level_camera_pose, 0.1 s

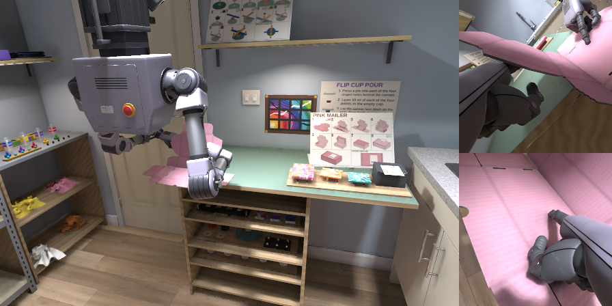R -167 639 1241, -13 98 -16, -28 12 95, 5, tips 32 76 90, 31 148 91, 5 43 74, -11 40 66, -27 37 61. L -326 566 1552, 43 90 5, -84 38 38, 2, tips 33 -78 95, 31 -147 93, 5 -44 74, -11 -40 66, -27 -37 60. Base. Camera 1448, -1 36 93, 100 4 0
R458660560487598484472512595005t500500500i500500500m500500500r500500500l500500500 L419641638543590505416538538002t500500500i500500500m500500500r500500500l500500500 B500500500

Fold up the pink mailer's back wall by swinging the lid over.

R459663559488597477472519594000i499491511m500501501l500500501 L415637631539592508415533540002t500500501i501497495r500500499l499500500
